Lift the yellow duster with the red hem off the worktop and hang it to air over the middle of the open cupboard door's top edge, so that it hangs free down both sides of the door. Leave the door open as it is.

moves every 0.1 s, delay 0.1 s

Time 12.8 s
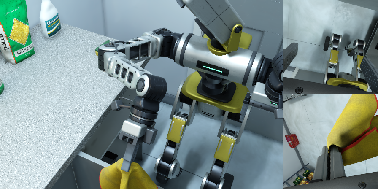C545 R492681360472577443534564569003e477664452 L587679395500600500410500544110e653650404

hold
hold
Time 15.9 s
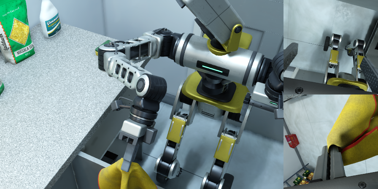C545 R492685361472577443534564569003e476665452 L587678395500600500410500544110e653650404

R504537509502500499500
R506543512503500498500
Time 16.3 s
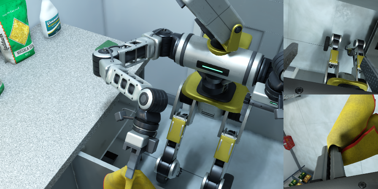C545 R495701366474580445536561571003e470673455 L587679395500600500410500544110e653650404

R516534531503500499500
R518525536503500499500
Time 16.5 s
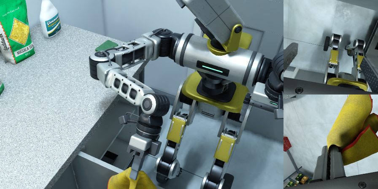C545 R498709373474581447536559572003e467676457 L587679395500600500410500544110e653650404

R520519539503500498500
R520516541504500498500
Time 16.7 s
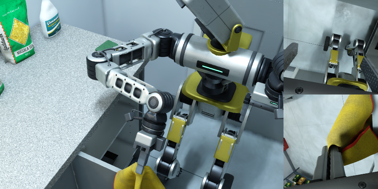C545 R502713381475582448537557574003e464678459 L587678395500600500410500544110e653650404

R520515541503500499500
R520516540503500499500
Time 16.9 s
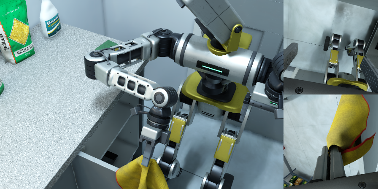C545 R508717393476584450537555575003e462679461 L587679395500600500410500544110e653650404

R520520538503500499500
R518524536503500498500e497506503
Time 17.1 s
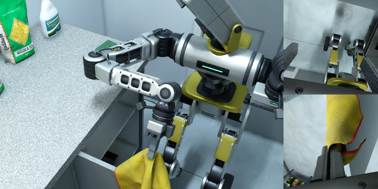C545 R511721399477584452537554576003e462680462 L587678395500600500410500544110e653650404

R516530532503500498500
R514536526503500499500
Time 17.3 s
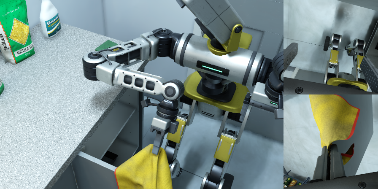C545 R514727407478586453538552577003e461682463 L587678395500600500410500544110e653650404

R510541518
R506544512502500499500
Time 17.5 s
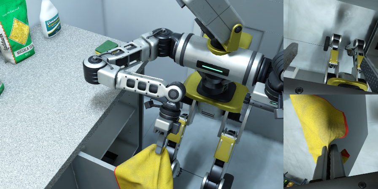C545 R517736411478586455538550578003e461687462 L587679395500600500410500544110e653650404

R502544504
R499543496502500499500
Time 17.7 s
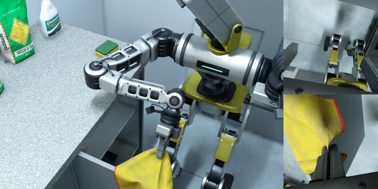C545 R517748412479587456539549578003e462693462 L587678395500600500410500544110e653650404

R495541489
R492537485501500499500
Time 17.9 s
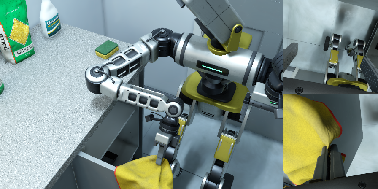C545 R516757409479588457539548579003e462698462 L587679395500600500410500544110e653650404

R493528486
R495519490
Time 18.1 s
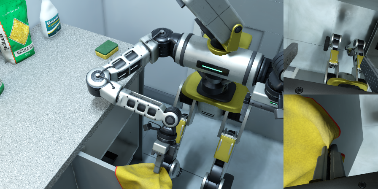C545 R515763406479588458539547579003e463701462 L587679395500600500410500544110e653650404

R498510495
hold
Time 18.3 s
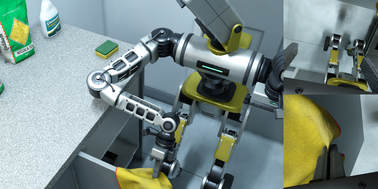C545 R514765405480588457539547579003e463702462 L587678395500600500410500544110e653650404

hold
hold
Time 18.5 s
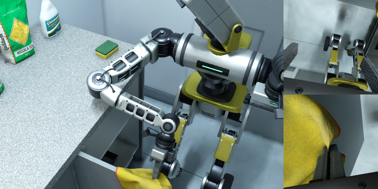C545 R514765405480588457539547579003e463702462 L587678395500600500410500544110e653650404

hold
hold
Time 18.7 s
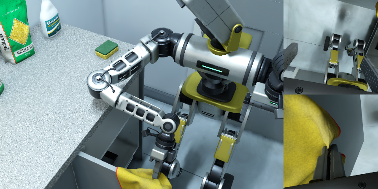C545 R514765405480588457539547579003e463702462 L587678395500600500410500544110e653650404

hold
hold
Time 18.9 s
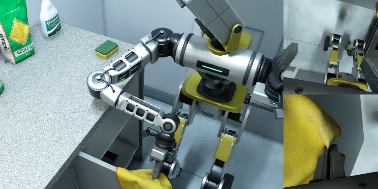C545 R514765405480588457539547579003e463702462 L587678395500600500410500544110e653650404

hold
hold
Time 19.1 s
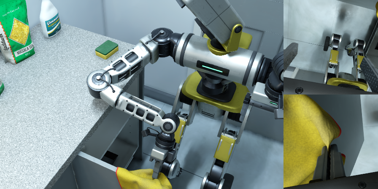C545 R514765405480588457539547579003e463702462 L587679395500600500410500544110e653650404

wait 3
R500498501501500500530
R501495502501500500535
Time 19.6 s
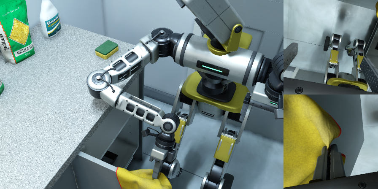C545 R514764406480588458539547579008e463702462 L587679395500600500410500544110e653650404

R503491506
R505487510500500500506
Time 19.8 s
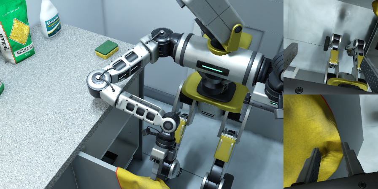C545 R515762407480588458539547579043e463701462 L587679395500600500410500544110e653650404

R508478515e498487499
R510469520500500500504
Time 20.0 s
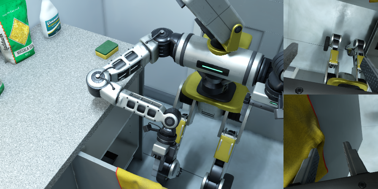C545 R517756411480588458539547579047e462699462 L587678395500600500410500544110e653650404

R510462521
R509458519
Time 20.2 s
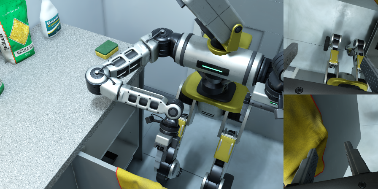C545 R519749415480588458539547579047e462695462 L587678395500600500410500544110e653650404

R507457515
R506460512500500500503
